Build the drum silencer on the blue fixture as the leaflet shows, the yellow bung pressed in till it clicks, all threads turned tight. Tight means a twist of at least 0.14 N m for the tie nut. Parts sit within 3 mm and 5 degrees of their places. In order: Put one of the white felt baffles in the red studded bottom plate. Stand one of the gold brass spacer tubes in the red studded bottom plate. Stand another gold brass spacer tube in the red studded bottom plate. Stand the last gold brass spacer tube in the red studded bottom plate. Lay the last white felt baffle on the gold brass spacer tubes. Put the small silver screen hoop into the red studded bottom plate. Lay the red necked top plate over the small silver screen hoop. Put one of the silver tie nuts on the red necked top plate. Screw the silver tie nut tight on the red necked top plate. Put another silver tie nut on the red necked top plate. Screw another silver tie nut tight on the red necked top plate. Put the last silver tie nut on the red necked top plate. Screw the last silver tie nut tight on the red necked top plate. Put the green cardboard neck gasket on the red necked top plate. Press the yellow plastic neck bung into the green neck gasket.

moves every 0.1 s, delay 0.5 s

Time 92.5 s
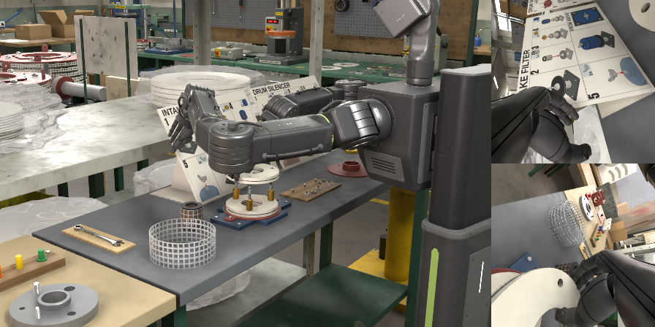C516 R497622639468591525438501421035t512515604i518562605m503562605r490557603l477558592e577579700 L452608657445583509484500401036t513485604i518436606m503436605r490436602l477434592e493582561

R503499500
R503499501
Rt501529491m501491497
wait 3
R502501500499500499500
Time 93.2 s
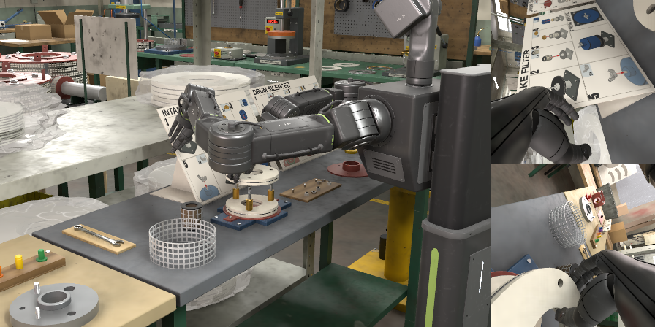C516 R496623638468591525439500421035t512515604i518562605m503562605r490557603l477558592e576580699 L452608657445583509484500401036t513485604i518436606m503436605r490436602l477434592e493582561

R502504501499499498500
R502506501
R501506501
R501506500
R501506500
hold
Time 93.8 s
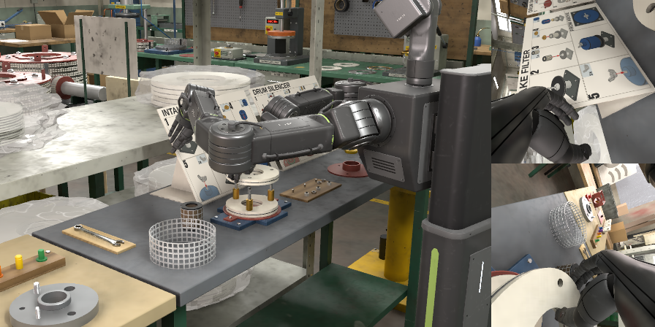C516 R497623639468591525439500421035t512515604i518562605m504562605r490557603l477558592e577580700 L452608657445583509484500401036t513485604i518436606m503436605r490436602l477434592e493582561

hold
Rt502529491
hold
R502499499
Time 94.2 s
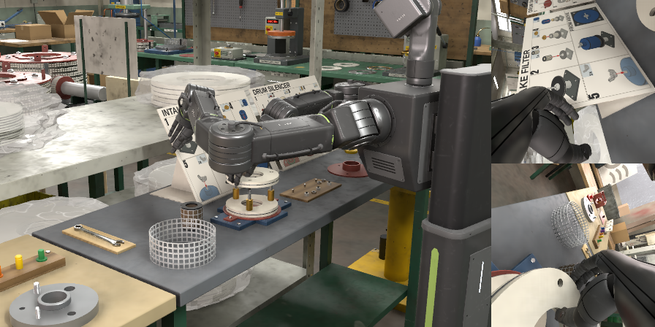C516 R497625639469592524439500420035t512515604i518562605m504562605r490557603l477558592e577581700 L452608657445583509484500401036t513485604i518436606m503436605r490436602l477434592e493582561

hold
R502500499
R502506500
R502513500
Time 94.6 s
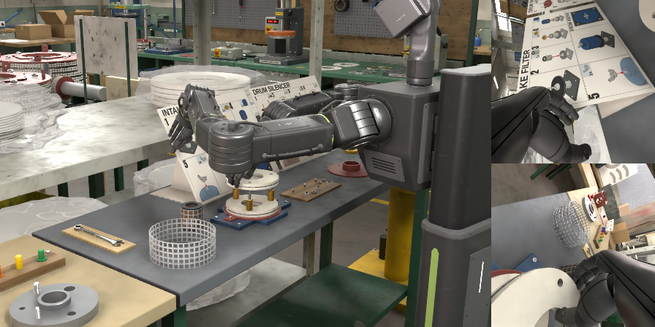C516 R497626639469592524439500420035t512515604i518562605m504562605r490557603l477558592e577582700 L452608657445583509484500401036t513485604i518436606m503436605r490436602l477434592e493582561

R502517500
R501517500e500516497
R501514500e500516497
R501511500e501518497
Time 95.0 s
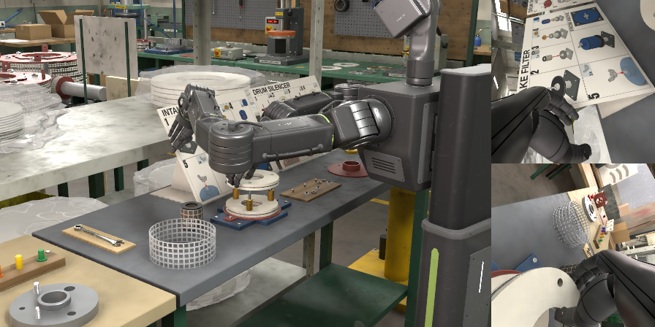C516 R497626639469592524439500420035t513515604i518562605m504562605r490557603l477558592e577582700 L452608657445583509484500401036t513485604i518436606m503436605r490436602l477434592e493582561

hold
R502503500t501522495i500487497m500493499r500497499
R502501500500500500500t500508499i500495499m500498499r500499500
R502500499t500499500i500501500m500501500r500501500l500501500
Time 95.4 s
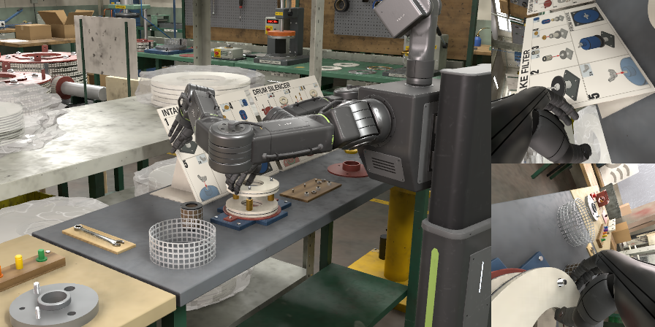C516 R497631639469592524439500420035t513515604i518562605m504562605r490557603l477558592e577585700 L452608657445583509484500401036t513485604i518436606m503436605r490436602l477434592e493582561

Rt500499500i500501500m500501500r500502500l500502500
Rt500499500i500502500m500502500r500503500l500503500
Rt500498500i500502500m500502500r500503500l500503500
Rt500495500i500505500m500505500r500507500l500507500
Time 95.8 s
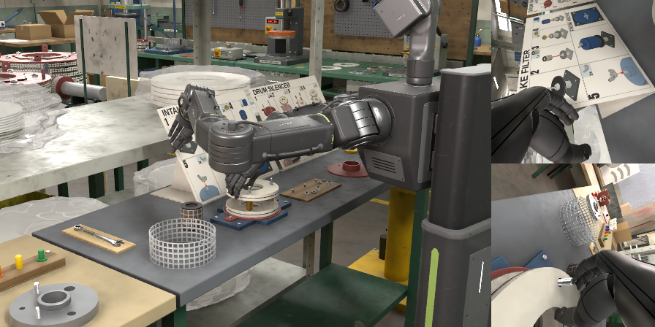C516 R497633639469592524439500420035t513515604i518562605m503562605r490557603l477558592e577589699 L452608657445583509484500401036t513485604i518436606m503436605r490436602l477434592e493582561

Rt500490500i500510500m500510500r500512500l500515500
Rt500493500i500507500m500508500r500512500
Rt500497500r500508499
hold
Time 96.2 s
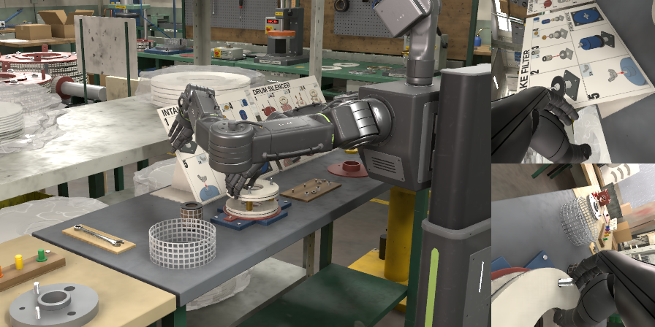C516 R497634639469592524439501420040t512512605i518565605m503564605r490559603l477560592e577589699 L452608657445583509484500401036t513485604i518436606m503436605r490436602l477434592e493582561

Rt500501500
hold
hold
R502488500 L499498488501499498500t500499500i500501500r500503500l500503500
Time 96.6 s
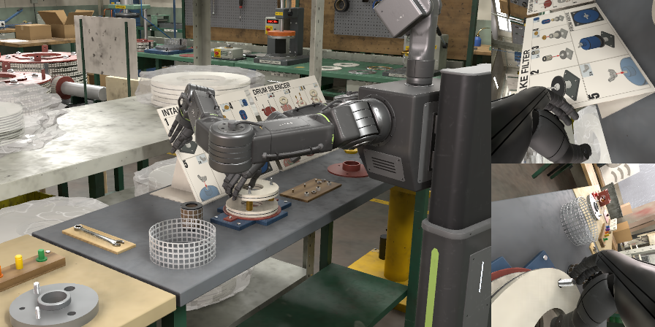C516 R497634639469592524439501420057t512504605i518573605m503573605r490572603l477575592e577589699 L452608657445583509484500401036t513485604i518436606m503436605r490436602l477434592e493582561

R502476500 L497498475501496496500t500492499i500505499m500502499
R502463500 L495497457502493493500t500498500i500503500m500502500r500501500l500502500
R505456500 L494496443502491491500t500494500i500504500r500501500
R519455502501496501500e506470514 L495497433503490489500t501485496i500508498m500505499
R536458505501492503500e516465527 L497497428503489488500t500499500i500501500m500501500
R553464509502488504500e525468537 L501499427504488488500t500506501i500497500
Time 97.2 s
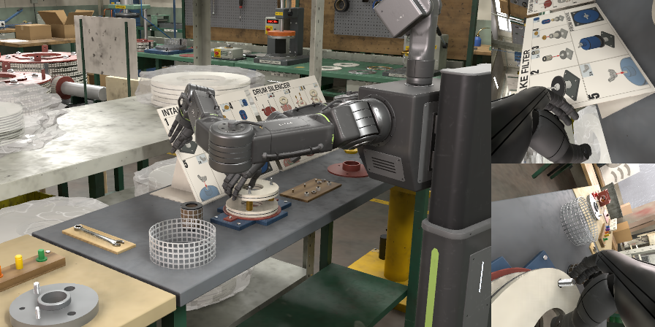C516 R497633639469592524439501420056t512505605i518573605m503574605r490574602l477575592e577589699 L452608657445583509484500401036t513485604i518436606m503436605r490437602l477435592e493581560

R563470510502485504500e533470542 L504501426505487488500t499510502i500495501m500499501
R569476511502484504500e539476544 L508503426506487488500
R572480511502484504500 L511506426506487487500
R574486511502483504500 L515510426507487487500
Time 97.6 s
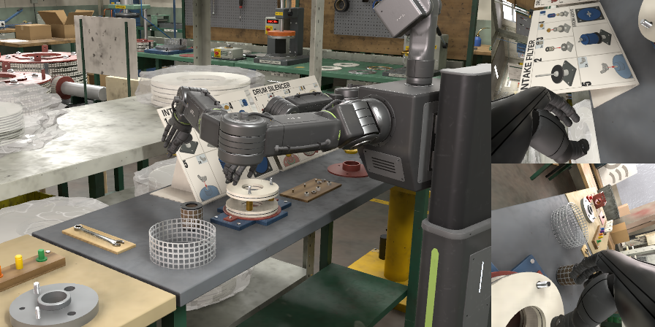C516 R498622639469592524440500420056t512505605i518573605m503574605r490574602l477575592e577583700 L450607642452587507492503400022t513476603i517443605m503439605r490439602l477437592e500573549

R574490511502483504500 L519514428507487487500
R572495511502483504500 L523517430508487488500
R567498511502485504500 L527520432509487489500
R557501509502487503500 L530523434509486489500
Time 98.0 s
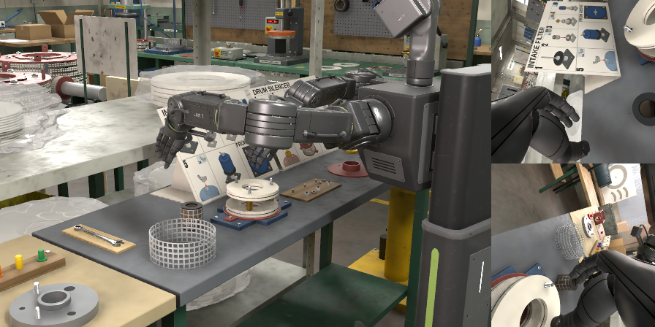C516 R514611642461590521451499413056t512505605i518573605m503574605r490574602l477575592e586573713 L451608619462592506505508400029t513481604i518440605m503439605r490439602l477437592e514563537

R544501506502490502500 L533526437510487489500
R529501503 L535527442510487490500
R516501502 L535527447510488491500
L531524458508490492500
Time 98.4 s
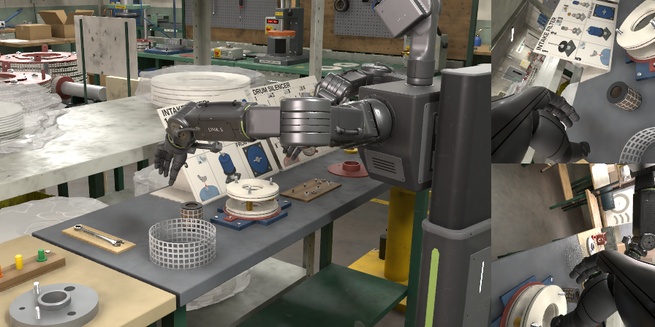C516 R535607645453587515467499405056t512505605i518573605m503574605r490574602l477575592e600571725 L456612597474596509520515403030t512482604i518440605m503439605r490439602l477437592e530562527

L525520469506493494500
L517513481
L510507491502498498500
hold
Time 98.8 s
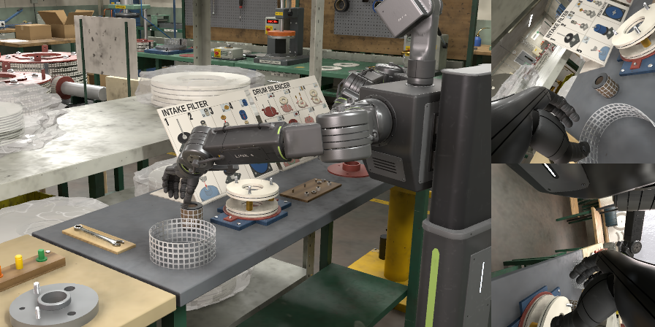C516 R550607647448585511479500402056t512505605i518573605m503574605r490574602l477575592e610572731 L466619578482597516536522409030t512482604i518440605m503439605r490439602l477437592e546567521

L502500499
hold
hold
L501510500
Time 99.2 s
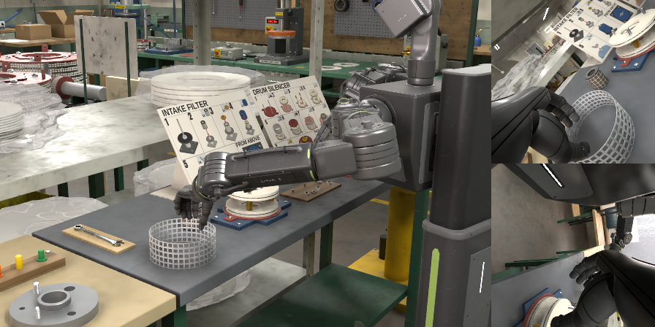C516 R552608647449585511480500402056t512505605i518573605m503574605r490574602l477575592e611572731 L474626567487597522545526415030t512482604i518440605m503439605r490439602l477437592e558573519

L501520500
L501525500
L501524500
L501521500
L501517500499500500500
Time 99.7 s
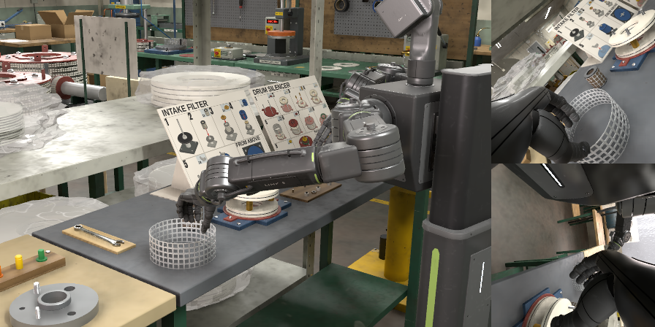C516 R552608647449585511480500402056t512505605i518573605m503574605r490574602l477575592e611572731 L475626566488597523546526415030t512482604i518440605m503439605r490439602l477437592e559573519

L501512500
hold
hold
hold
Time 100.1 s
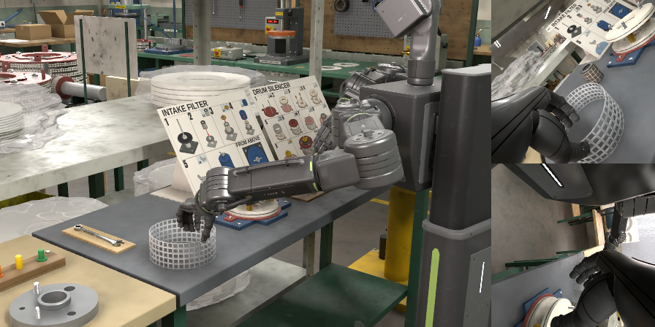C516 R552608647449585511480500402056t512505605i518573605m503574605r490574602l477575592e611572731 L475633566488596523546526415030t512482604i518440605m503439605r490439602l477437592e558577519

hold
Lt500495500i500505500m500505500r500504500l500505500
hold
Li500505500m500505500r500504500l500505500
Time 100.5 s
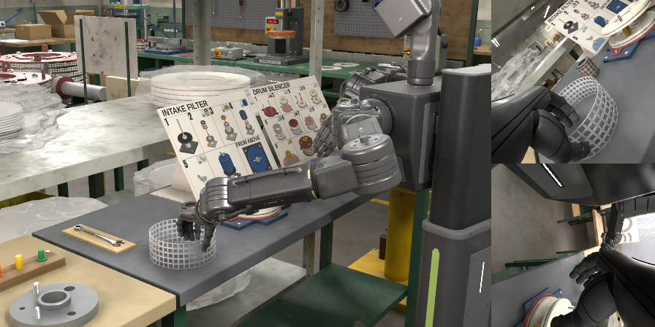C516 R552608647449585511480500402056t512505605i518573605m503574605r490574602l477575592e611572731 L475638566488597523546526415030t512482604i518440605m503439605r490439602l477437592e557579519

Lt500496500i500505500m500505500r500504500l500505500
Li500505500m500505500r500504500l500505500
Lt500497500i500505500m500506500r500504500l500505500
Lt500497500i500505500m500506500r500504500l500505500
Lt500496500i500505500m500506500r500504500l500505500
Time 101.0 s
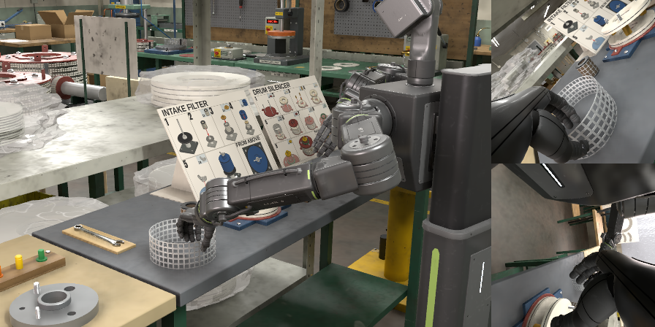C516 R552608647449585511480500402056t512505605i518573605m503574605r490574602l477575592e611572731 L475638566488597522546526415023t513479604i517443605m503443605r490442602l477441592e557579519

Lt500496500i500505500m500506500r500504500l500505500
Lt500496501i500506500m500505500r500504500l500505500
Lt500496500r500504500l500505500
Lt500495500i500504499r500504500
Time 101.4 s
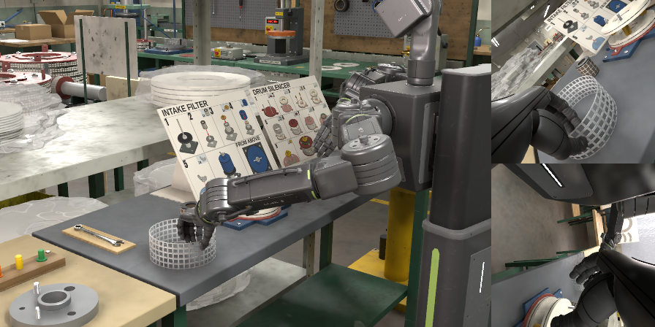C516 R552608647449585511480500402056t512505605i518573605m503574605r490574602l477575592e611572731 L475638566488597522546526415013t513475604i517449605m503449606r490447602l477447592e557579519

Lm500502499r500505500
Lt502483493i499511496m501506497r500508500l500504500
Lt504468482i498519491m501510494r501509498
Lt506460471i497525486m501513492r501507496
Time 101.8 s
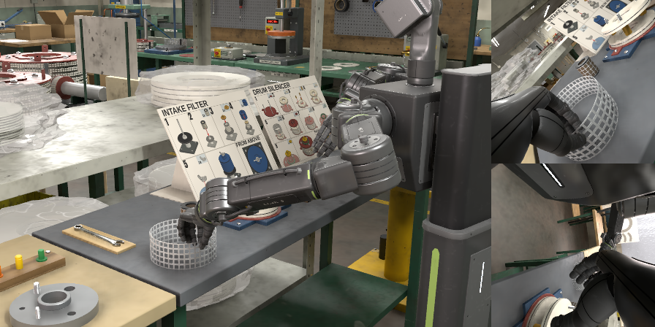C516 R552608647449585511480500402056t512505605i518573605m503574605r490574602l477575592e611572731 L475638566488597522546526415003t513471605i518455606m503456606r490452602l477453592e557579519

Lt506461473r501507496
Lt504462473i497527484m502512493r501505497
Lr501504498
L501494500t503462474
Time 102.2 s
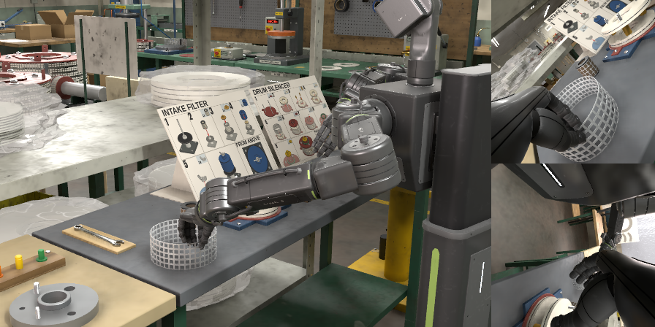C516 R552608647449585511480500402056t512505605i518573605m503574605r490574602l477575592e611572731 L475638566488597522546526415000t513468605i518457606m503458606r489456603l476457592e557579519

L501487500
L501476502500501500500
L501464506501503500500e501482500
L500452513501506501500
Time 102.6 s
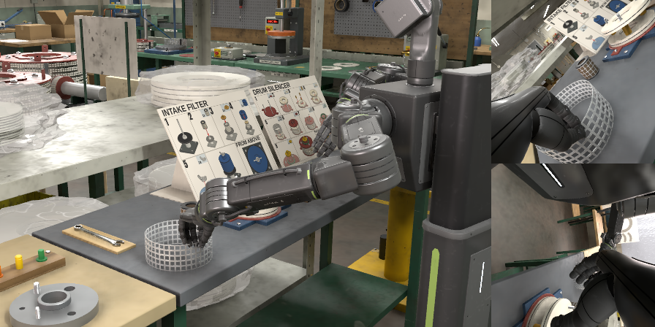C516 R552608647449585511480500402056t512505605i518573605m503574605r490574602l477575592e611572731 L475638566488597522546525415000t515465604i518457606m504460605r489460601l476460592e557579519

L498443523501511501500
L497442532501516501500
L497446541501521500500
L499457546502524500500
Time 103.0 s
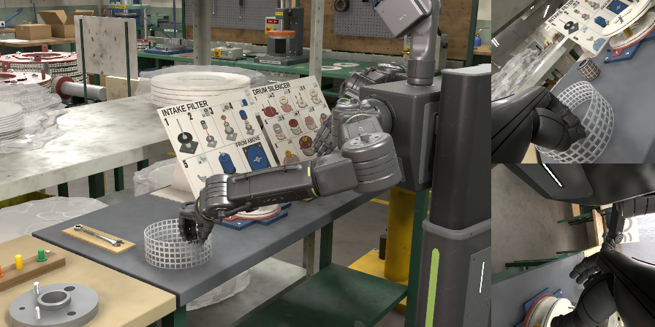C516 R552608647449585511480500402056t512505605i518573605m503574605r490574602l477575592e611572731 L474636566488597522546525415000t515465604i518457606m504460605r490460601l477460592e557577519

L501469550502525500500t502462474m501511494
L502479551503526500500
L504485551502526500500
L506487550502527500500
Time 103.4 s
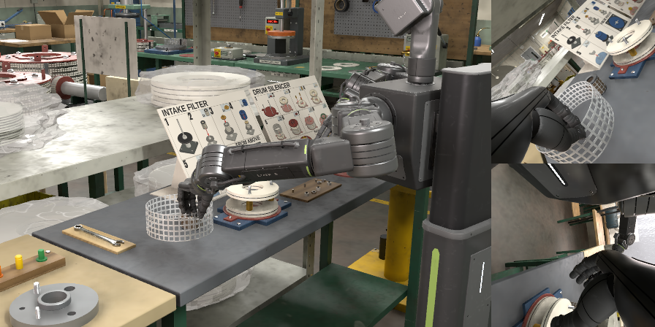C516 R552608647449585511480500402056t512505605i518573605m503574605r490574602l477575592e611572731 L474620571490597524538526411000t515465604i518457606m504460605r490460601l477460592e555571519

L509488549502526500500
L512489549502527500500
L514489548502526500500t501462474r501504498
L515490547502526500500
